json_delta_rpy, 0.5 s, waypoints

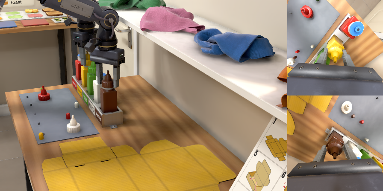R 587 -147 150, 0 -1 -100, -62 79 0, 56. L 588 117 152, 0 1 -100, 83 56 0, 44. Base. Camera 160 -1517 678, 35 86 -37, 93 -38 0

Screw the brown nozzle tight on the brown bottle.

{"right": {"position": {"x": 0.3, "y": -0.1, "z": -0.1}, "rotation": {"roll": 0.0, "pitch": 0.1, "yaw": 65.1}}, "left": {"position": {"x": 0.4, "y": 0.4, "z": -2.1}, "rotation": {"roll": -0.5, "pitch": 0.0, "yaw": -64.9}, "grip": 0.35}, "base": {"forward": 0.3, "left": -0.2, "turn_left": 0.0}}
